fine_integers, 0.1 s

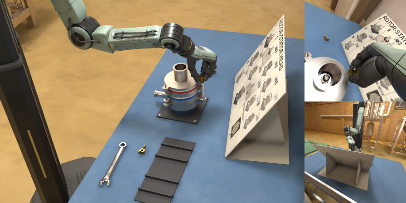R 560 -266 172, 0 0 -100, 98 19 0, 10, tips 19 39 149, 31 68 151, 8 68 150, -13 52 67. Base. Camera 57 -1491 1110, 19 76 -62, 95 -31 -9
55997,-26598,17177,20017,24173,37,1003,1937,3925,14914,3142,6827,15064,834,6849,14976,-1332,5155,6740,0,0,0

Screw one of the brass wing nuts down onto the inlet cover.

55978,-26593,16987,20024,24187,27,1083,1961,3916,14907,3129,6894,15041,828,6938,14963,-1328,5073,6794,4,1,2
